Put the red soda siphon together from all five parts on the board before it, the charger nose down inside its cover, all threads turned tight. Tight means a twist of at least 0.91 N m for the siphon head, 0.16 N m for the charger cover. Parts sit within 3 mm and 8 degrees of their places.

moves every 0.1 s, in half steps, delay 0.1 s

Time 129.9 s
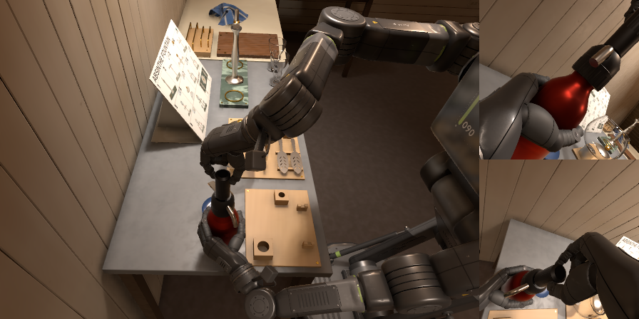C548 R497618350500600500411500546014t515526624i516565625m507544564r490541557l479540552e556572409 L497663355504501600597522496053t531488622i522415624m504425628r488422622l473410609e590643308

R499500502500570500500
R499500504500554500500t504519495i501487496r500502499
R499500504500550500500
R501500503500542500500
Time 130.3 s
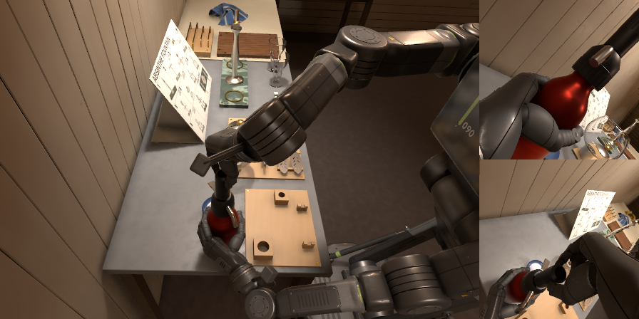C548 R497618350500600501448499586015t514525624i515565625m507545563r490542556l478541551e561573389 L497663355504501600597522496053t531488622i522415624m504425628r488422622l473410609e590644308

R501500503500524500500
hold
hold
Rt503518495i502488496
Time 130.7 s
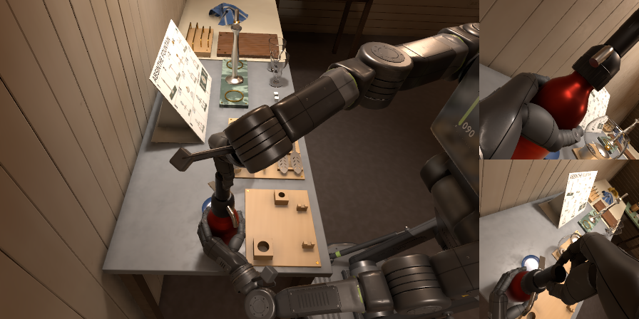C548 R497618350500600500466500594015t515526624i515565625m507545563r490543556l478541551e566574377 L497663355504501600597522496053t531488622i522415624m504425628r488422622l473410609e590644308

R499500504500492500500t502509498i501494498
R499500504500482500500t499500500i500501500
R496498505500462500500t500499500
R498498506498446499500t499498500i500501500
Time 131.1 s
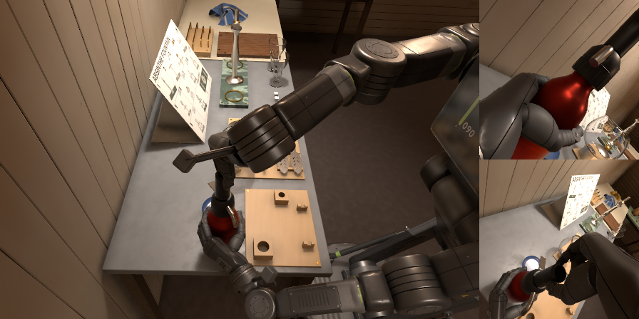C548 R497618350500600501461499592016t516525624i515566625m507545563r490543556l478541551e564574382 L497663355504501600597522496053t531488622i522415624m504425628r488422622l473410609e590644308

R499500504498434499500t500499500i500502500
R499500504499420497500t499499500i500503500
R499500502501402498500e478494616
R499500502500392500500t499499499
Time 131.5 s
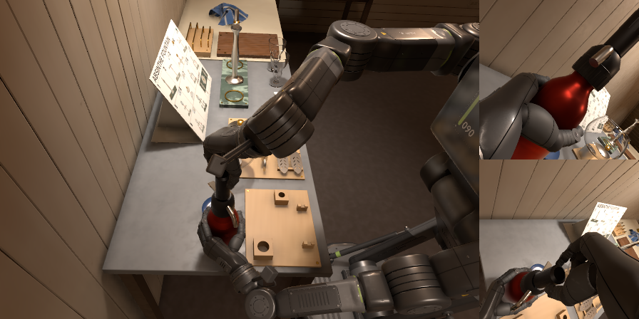C548 R497617350500600500426499567020t516522625i515568625m507545563r490543556l478541551e557573401 L497663355504501600597522496053t531488622i522415624m504425628r488422622l473410609e590644308

R502500501498388499500
R503502499499388497500e499512600
R501500498498388499500i500501500m500499503r500498502l500499501
R501498498498390499500t500501500m500498507r500499504l500499503
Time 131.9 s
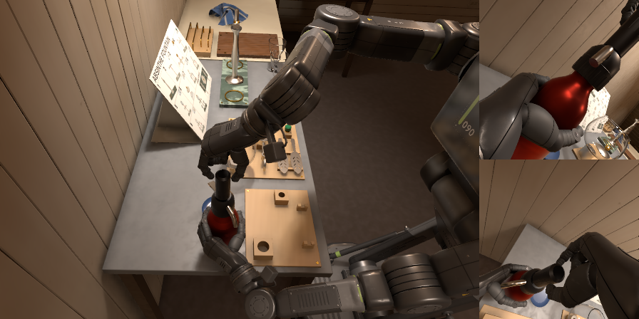C548 R497618351500600501400500500022t515521624i515570625m507545563r490543556l478541551e555574422 L497663355504501600597522496053t531488622i522415624m504425628r488422622l473410609e590643308

R501498498498392499500m500498508r500497504l501497504
R501498498498398499500i500501501m499499507r500499506l501499506
R499498497498400499500m499501505l500500504
R498498499498402499500m500500502r500500504l500500502
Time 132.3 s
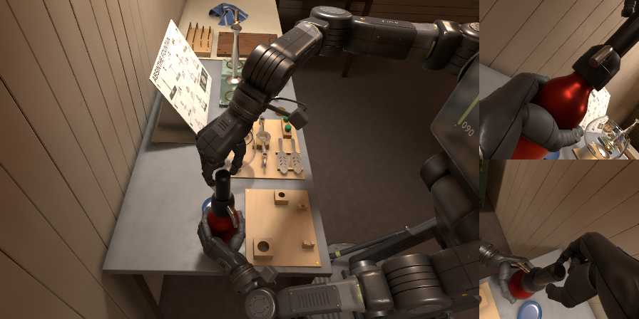C548 R497618350500600501425501433021t515522624i515571625m507543571r490540561l479539555e556579432 L497663355504501600597522496053t531488622i522415624m504425628r488422622l473410609e590644308

R501500498497402501500m500501502l500500502
R501500498497406501500r500500502
R501500498499436502500
R501500498500470500500r500500501l501500501
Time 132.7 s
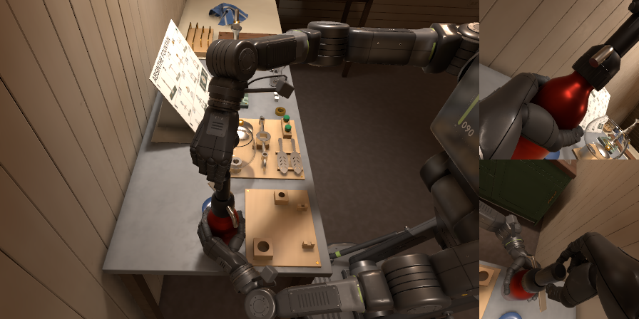C548 R497617350500600500482500402021t515522624i515572626m506543574r490540565l478539559e555584424 L497663355504501600597522496053t531488622i522415624m504425628r488422622l473410609e590644308

R499500502
hold
hold
R498500499500502500500t500504501i500493500e500490504
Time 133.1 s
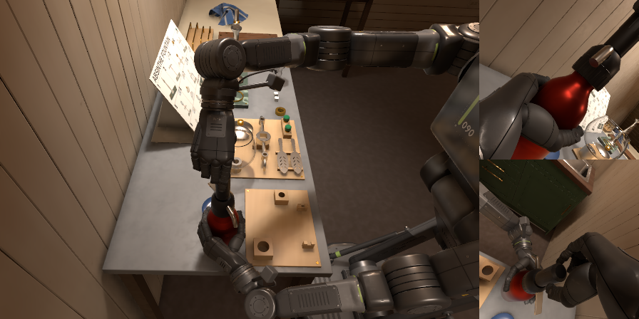C548 R497618350500600500495500400021t515522624i515572626m506544574r490540566l479539559e555583420 L497663355504501600597522496053t531488622i522415624m504425628r488422622l473410609e590644308

R498500499500504500500e500492506
R497500501502508501500t500504500i500492499
R497500501502510501500t500505500i500498499
R497500501500516500500t500506499i501491498
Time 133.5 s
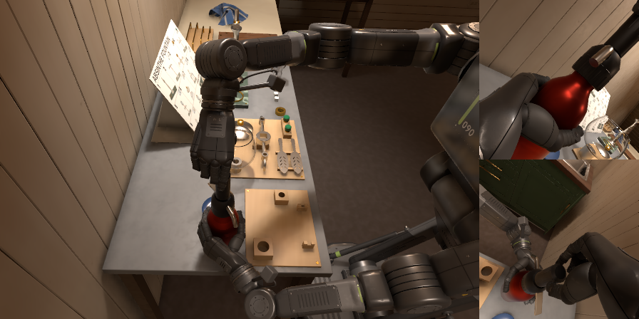C548 R497618350500600500492500400016t515525625i515568626m506544574r490540566l479539559e555582421 L497663355504501600597522496053t531488622i522415624m504425628r488422622l473410609e590643308

R497500501499526502500t501516496i503481495m500500498r500500498l500500498
R499500502500548500500t502525492i504472490m500500497r500500497
R499500504500572500500t503527491i505471489m500500497l501500497
R497500503500584500500t503527490m500500497r500500497
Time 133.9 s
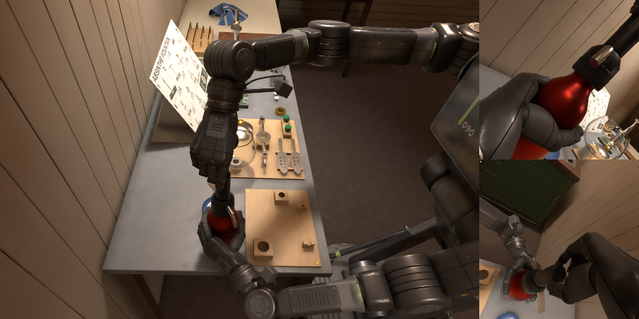C548 R497618350500600501473501404013t515526625i515566626m506544572r490540564l479539558e555583426 L497663355504501600597522496053t531488622i522415624m504425628r488422622l473410609e590643308

R497500503499588502500m500500497r500500497l501501497
R497500501500590500500m500500497
R497500501500586500500m500500497r500500497l500500498e501466492
R497498501500572500500m500500497l500500498
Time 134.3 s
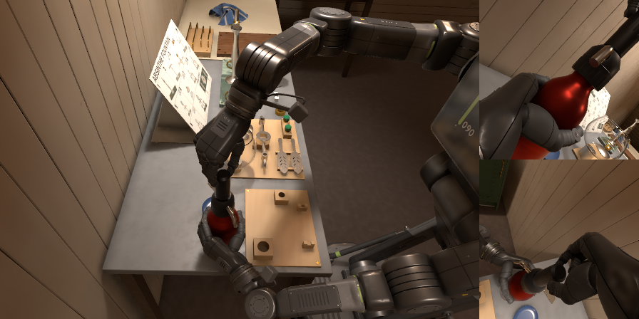C548 R497618350500600501425500434013t515527624i515566626m506544569r490540561l479540555e556579432 L497663355504501600597522496053t531488622i522415624m504425628r488422622l473410609e590643308

R497498501500556500500m500500497r500501497l500500498
R497500501500546500500
R497500501500544500500t503527491m500500497l500501498
R499498504500542500500
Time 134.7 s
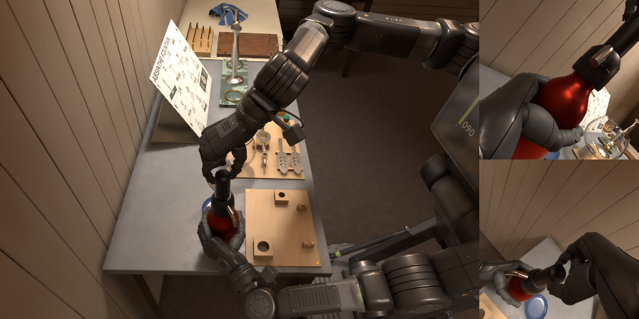C548 R497618350500600500404500471013t515526624i515565626m507544565r490541558l479540553e555574428 L497663355504501600597522496053t531488622i522415624m504425628r488422622l473410609e590643308

R499498502500542500500m500501498r499501499
R497500501500542500500
R497500501500542500500t504528490l500501500e500490466
R499498504500534500500t506528490r500501499
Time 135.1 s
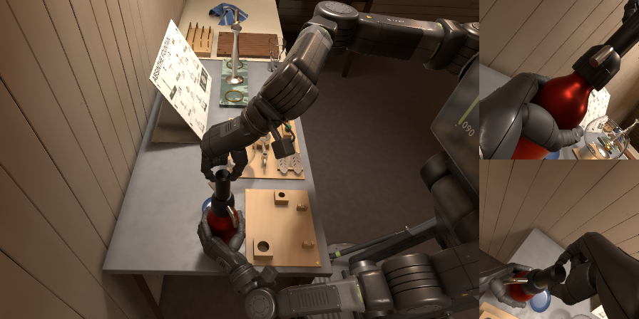C548 R497618350499600500400499500014t513526624i516564626m507545563r490542557l479541551e555573422 L497663355504501600597522496053t531488622i522415624m504425628r488422622l473410609e590643308

R499498504500522500500
R499500504500516500500
R499498504500514500500t509528490r500501499
R499498504501514498500
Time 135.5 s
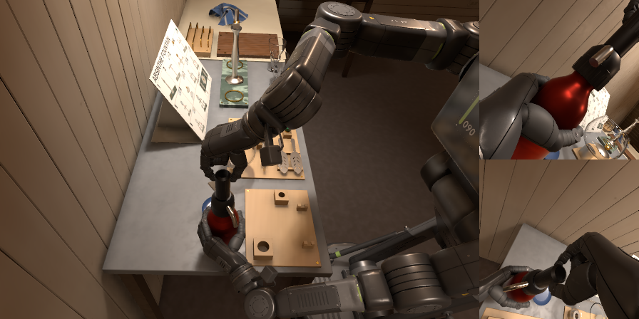C548 R497618350499600500402499518014t511526624i516564626m507545562r490542556l478542551e555572418 L497663355504501600597522496053t531488622i522415624m504425628r488422622l473410609e590642308

R499500504501514498500
R499500502500514500500
R499498502500514500500t510529490
R499498504500516500500
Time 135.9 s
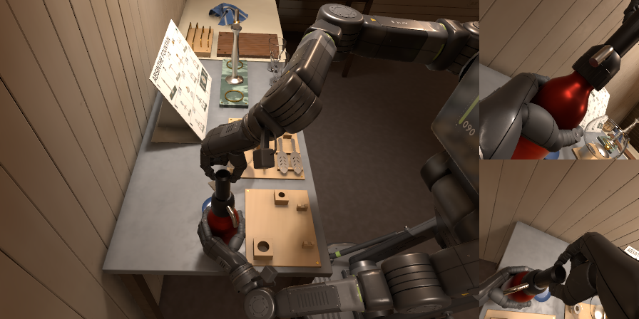C548 R497618350499600500404500527014t511526624i516564626m507545562r490543556l478542551e555572415 L497663355504501600597522496053t531488622i522415624m504425628r488422622l473410609e589642308

R499498502500516500500t512529490i503475490
R499500502500516500500
R499500502500498500500
hold
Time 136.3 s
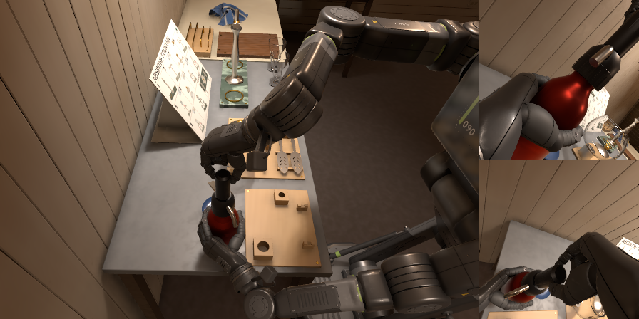C548 R496618350499600500407499536014t511525624i515564625m507545562r490543556l478542551e555572412 L497663355504501600597522496053t531488622i522415624m504425628r488422622l473410609e589642308

hold
hold
hold
R499498502501508498500t512530490
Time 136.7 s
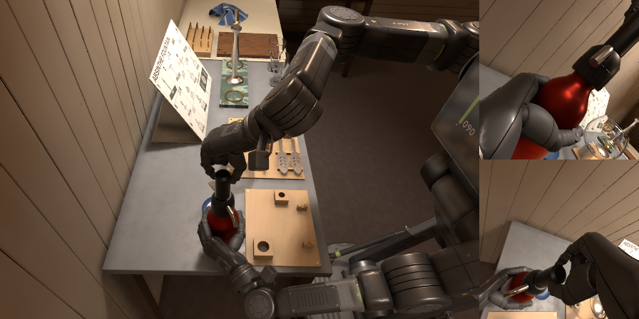C548 R496618350499600500406499533014t513525624i516564625m507545562r490543556l478542551e555573414 L497663355504501600597522496053t531488622i522415624m504425628r488422622l473410609e589642308

R499498502501516498500
R499498502500522500500
R499498502500522500500
hold
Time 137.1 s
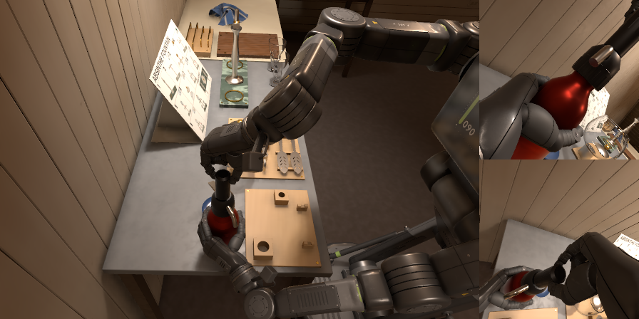C548 R497618350500600500409500540014t513525624i516564626m507545562r490543556l478542551e555573411 L497663355504501600597522496053t531488622i522415624m504425628r488422622l473410609e589642308

Rt513530489
hold
hold
Rt507516496i501487496 Lt496476497i499513500m500513497r500503499l500501500
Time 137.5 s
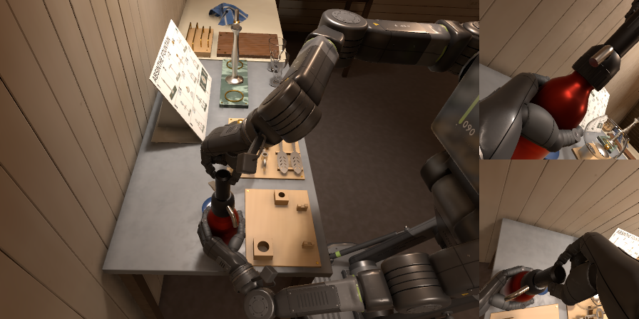C548 R497618350500600500411500545014t513525624i516564626m507545562r490543556l478542551e556573409 L497663355504501600597522496053t531488622i522415624m504425628r488422622l473410609e589642308

Rt499500500i500499500 Lt500501500i500501500m500501500r500501500l500499500
Rt500499500i500501500 Li500499500m500499500r500499500
Rt501499500i500502500 Lt498501500i499500500m500499499r500498500l499498500
Rt502500500i500503500 Lt497501500i499501500m500499499r500498500l499498499
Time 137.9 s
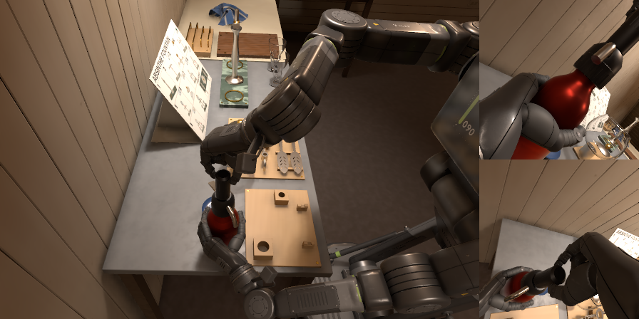C548 R496618350500600500411500545017t511522625i516564626m507545562r490543556l478542551e556573409 L497665355504502600597522496059t534490622i523411624m504423629r488421622l474410609e589642308

R504498500t502500500i500503500 Lt498502500i500500501m500499499r500497500l499497499
Rt503495500i500509500m500499504r500498504l501498502 Lt493508501i499496501m500491498r500492500l499493497
Rt504490499i499513500m500499506l501497503 Lt488514502i498490502m500481497r500487500l500490495
Rt504484499i499517500m500500506r500498507l500498505 Lt488514502i497489500m500476496r500485500l500492496
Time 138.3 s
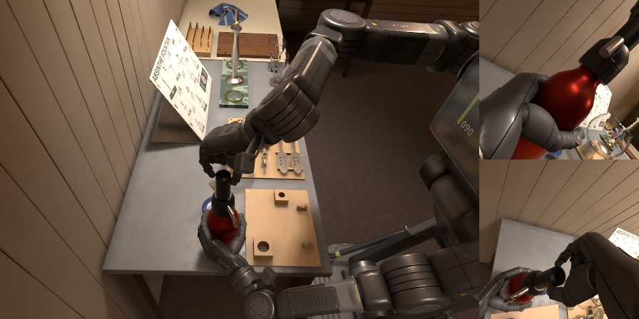C548 R496618350500600500411500546022t512520625i516569626m507545563r490543556l478541551e556572409 L498666355504501600598520496066t530494622i523407624m504419627r488416622l472405607e590643308

Rt501486500i499516500m500500506 Lt491514500i498491499m500481498r500483500
Rt500492500m500500506l500500503 Lt494508499i498494497m500489500r500490500l499494497
Rt499498500r500500502 Li499497499r500492499
Rr500500502l501500502 Li500502501
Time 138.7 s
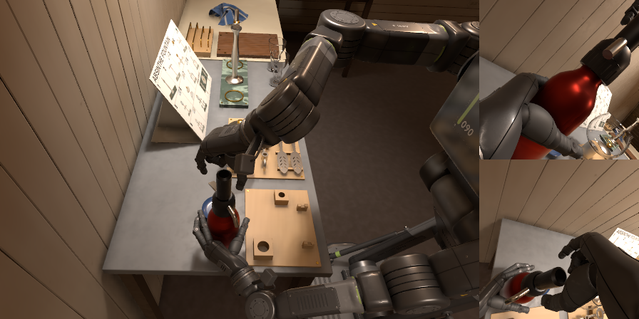C548 R496618350500600500411500546047t515504624i515588626m507544572r490541563l478539556e556572409 L498666355504501600598520496096t517512623i520390622m504394625r487396622l472397603e590643308

Rr500500502 Lt498499500i500503501
Rr500500502l501500502 Li500504501m500501500
Lt498500500i500504501
Rl500500501 Lt499500500i501504501
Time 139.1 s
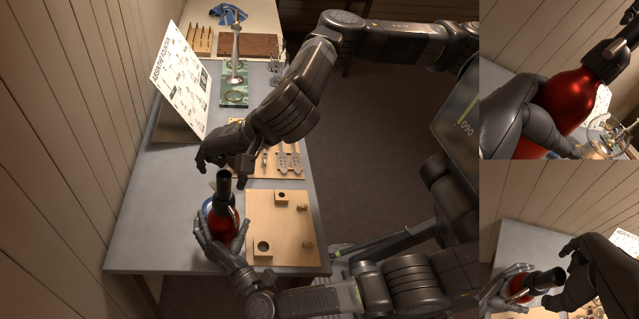C548 R496618350500600500411500546048t515504624i515589626m507544574r490541565l479539559e556572409 L498666355504501600598520496096t515512623i520392623m504393625r487393621l472395602e590643308

Lt501500500i501504501
R503488503 Li501505502
R503468503 Lt501500500i500507502
R512454509498494499500 Li500507502
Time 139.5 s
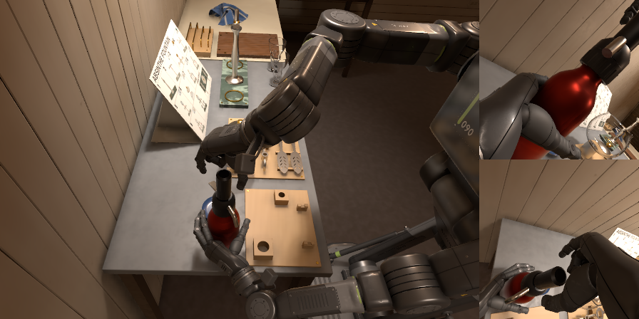C548 R496617350500600500411500546048t515504624i515589626m507544574r490541566l479539559e556572409 L498667355504501600598520496096t515512623i521396624m504394625r487393621l472395602e590643308

R527452521498484499500 Li500506502
R544460538500472500500e501476579 Li500506502
R560474550500460500500
R570486558500454500500 Li500505501
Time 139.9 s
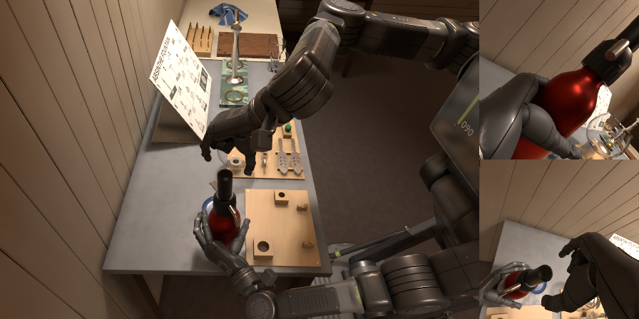C548 R500609353500600500407500537048t515504624i515589626m507544574r490541566l479539560e556568418 L498666355504501600598520496096t515513623i521401626m504394625r487393621l472395602e590643308

R574490559500450500500
R574490559500450500500 Li500503500
R573490557498450499500
R567490550499456497500 L503498491t499498500
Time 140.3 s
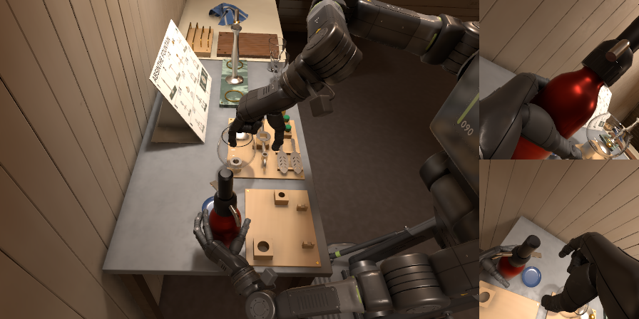C548 R514607365499600500400499504048t515504624i515589626m507544574r490541566l479539560e559568441 L498666355504501600598520496096t516513623i521404626m504394625r487393621l472395602e590643308

R555492542501464498500e530504573 L502498471t499498501i500503501
R537494527501476498500e524498551 L499496451
R517496511500488500500 L499496440t500501500
L498496435i500499500
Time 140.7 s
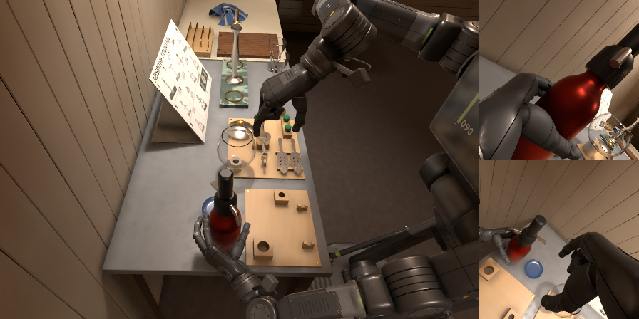C548 R525606374500600500402500479048t515504624i515589626m507544574r490541566l479539560e565569456 L498667351504501600598520496096t515512623i521406627m504394625r487393621l472395602e590642305

L500496432i500491498
L500496432i500488497
L501496439
L502496454
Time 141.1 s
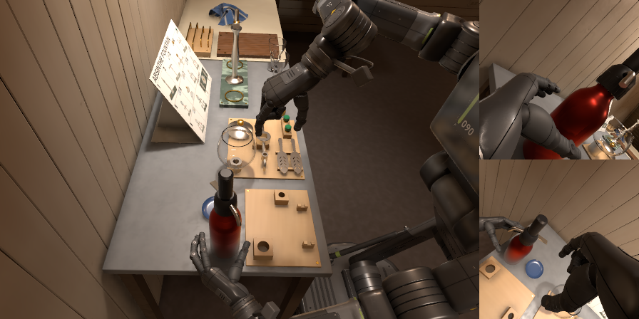C548 R525605374500600500403500478048t515504624i515589626m507544574r490541566l479539560e565569457 L497666337504501600598520496096t515513623i521399626m504394625r487393621l472395602e587639298

hold
L502496494i500499500
hold
hold
hold
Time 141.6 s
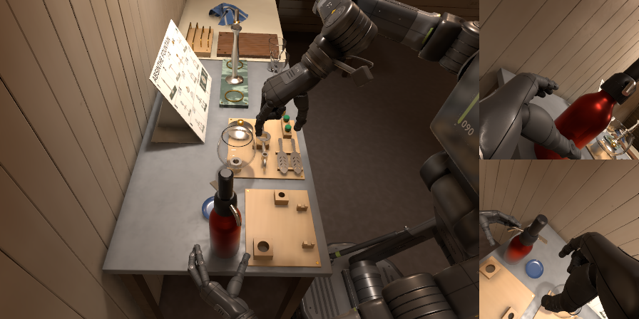C548 R525605374500600500403500478048t515504624i515589626m507544574r490541566l479539560e565569457 L497666331504501600598520496096t515513623i521394624m504394625r487393621l472395602e585637295

hold
R504496500
R507496498
hold
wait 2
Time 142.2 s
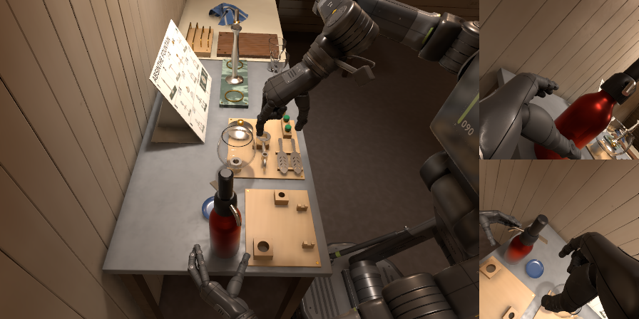C548 R526605374500600500403500478048t515504624i515589626m507544574r490541566l479539560e565569457 L497666331504501600598520496096t515513623i521394624m504394625r487393621l472395602e585637295

L502498501
hold
hold
hold
hold
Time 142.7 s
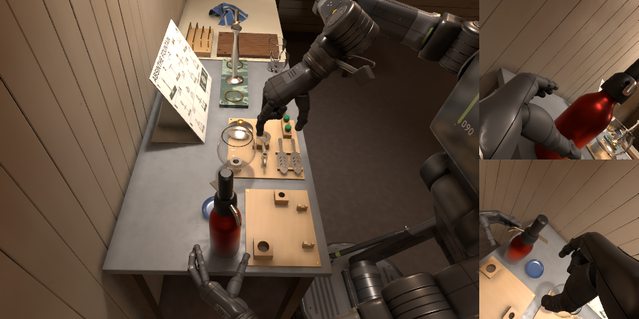C548 R526605374500600500403500478048t515504624i515589626m507544574r490541566l479539560e565569457 L497666332504501600598520496096t515513623i521394624m504394625r487393621l472395602e585636295

hold
hold
hold
hold
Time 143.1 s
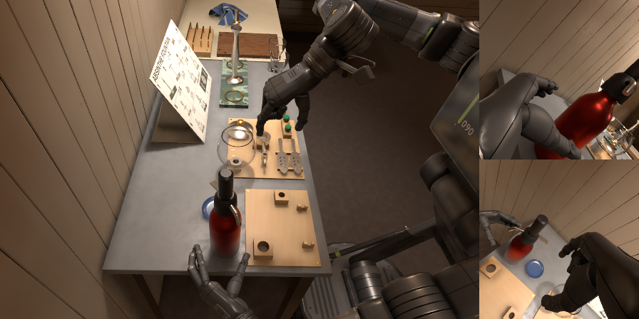C548 R526605374500600500403500478048t515504624i515589626m507544574r490541566l479539560e565569457 L497666332504501600598520496096t515513623i521394624m504394625r487393621l472395602e585636295

hold
hold
